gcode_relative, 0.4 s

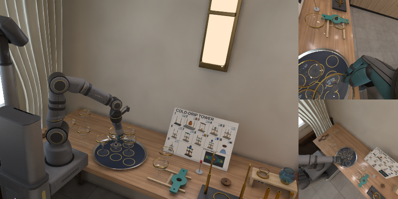R 326 -197 191, 45 34 -83, -56 -62 -56, 0, tips 12 32 104, 18 42 106, 4 44 105. Base. Camera -781 -857 977, 84 37 -39, 43 -90 8

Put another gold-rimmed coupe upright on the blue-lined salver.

G91 G1 X-0.8 Y0.5 Z-46.4 A0.1 B0.0 C-1.7 S0.0
